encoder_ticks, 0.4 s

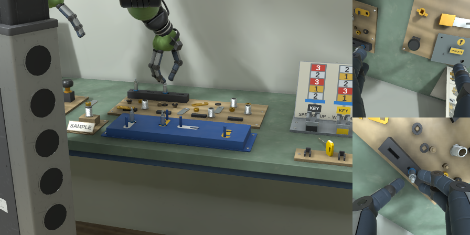R joints -42 10 70 -35 -60 -112, 462 51 77, -3 1 -100, -97 24 4, 20, tips 0 -19 146, 12 18 147, -12 18 147. L joints 14 -30 130 -31 -110 -77, 244 297 215, 8 -12 -99, -57 81 -15, 126, tips 0 75 145, 12 -74 147, -12 -74 147. Torso joints 833. Base. Camera -737 -1037 552, 70 62 -35, 65 -76 -1
1574,2157,2841,1644,1360,775,20,0,-19,146,12,18,147,-12,18,147,2204,1709,3528,1692,800,1170,126,0,75,145,12,-74,147,-12,-74,147,833,0,0,2048

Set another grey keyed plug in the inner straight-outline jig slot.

1573,2174,2769,1625,1405,811,20,0,-18,146,12,18,147,-12,18,147,2204,1708,3528,1692,800,1170,126,0,75,145,12,-74,147,-12,-74,147,833,0,0,2048
